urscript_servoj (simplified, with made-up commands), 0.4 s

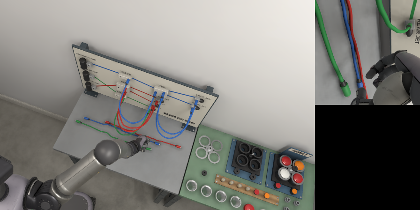R joints 136 38 -25 110 2 33 -55, 423 -482 43, -4 -53 -85, 100 -8 0, 10, tips 15 23 90, 15 56 91, 5 37 63, -8 34 56. Torso joints 845. Base. Camera -23 -455 1443, 45 -3 -89, 15 -98 11
servoj([2.3688, 0.6610, -0.4335, 1.9142, 0.0330, 0.5690, -0.9592])
rq_move(222)
set_thumb([0.015, 0.023, 0.090])
set_index([0.015, 0.056, 0.091])
set_middle([0.005, 0.037, 0.063])
set_ring([-0.008, 0.034, 0.056])
set_torso([0.845])
set_base([0.000, 0.000, 0.0000])

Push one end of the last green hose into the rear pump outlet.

servoj([2.2122, 0.7297, -0.3505, 1.8166, -0.0050, 0.6109, -0.9530])
rq_move(236)
set_index([0.015, 0.054, 0.091])
set_middle([0.005, 0.036, 0.062])
set_ring([-0.008, 0.033, 0.055])
set_base([0.000, 0.000, 0.0002])
